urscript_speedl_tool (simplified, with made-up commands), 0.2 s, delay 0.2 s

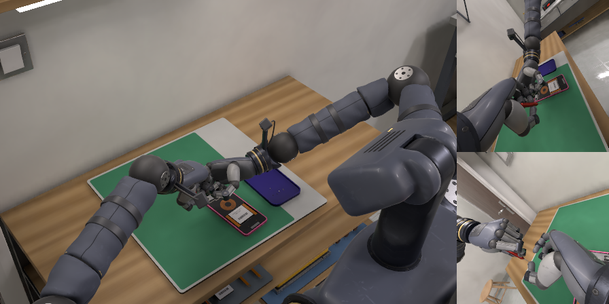R -28 871 837, -41 20 -89, -88 14 44, 10, tips 17 29 106, 18 65 108, 6 44 74, -10 40 66, -22 39 60. L -48 862 817, 5 99 14, -55 14 -82, 0, tips 17 -37 107, 18 -57 108, 6 -44 66, -10 -42 60, -22 -41 54. Base. Camera 1796, 2 66 75, 100 -2 0

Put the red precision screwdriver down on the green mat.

right: speedl(in_tool([0.006, -0.003, 0.050, 0.03, -0.01, 0.00]), a=5)
right: rq_move(228)
right: set_thumb([0.000, 0.000, 0.000])
right: set_index([0.000, 0.000, 0.000])
right: set_middle([0.000, 0.000, 0.000])
right: set_ring([0.000, 0.000, 0.000])
right: set_little([0.000, 0.000, 0.000])
left: speedl(in_tool([0.000, 0.000, 0.000, 0.00, 0.00, 0.00]), a=5)
left: rq_move(255)
left: set_thumb([0.000, 0.000, 0.000])
left: set_index([0.000, 0.000, 0.000])
left: set_middle([0.000, 0.000, 0.000])
left: set_ring([0.000, 0.000, 0.000])
left: set_little([0.000, 0.000, 0.000])
set_base([0.000, 0.000, 0.00])
